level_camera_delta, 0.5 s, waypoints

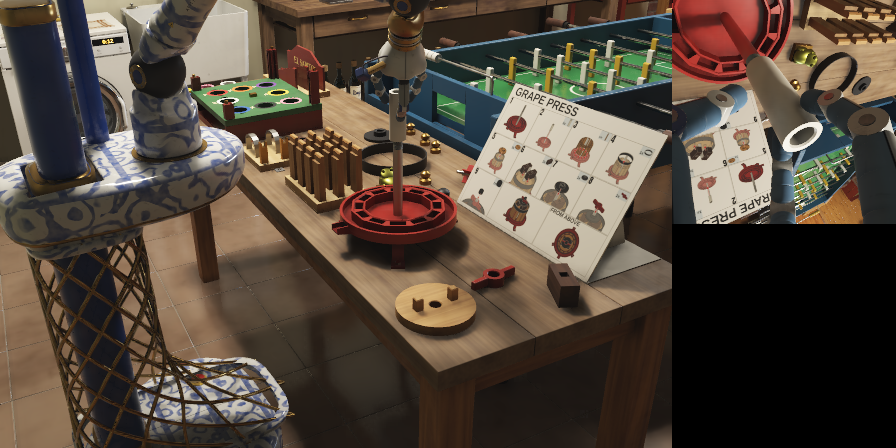R 106 401 1339, -3 87 49, -4 -50 87, 43, tips 0 -40 147, 22 10 150, -22 11 150. Base. Camera 707, -2 45 89, 100 4 0

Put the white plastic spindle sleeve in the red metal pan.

R500574499500500500485t500500500i492498497m509499498
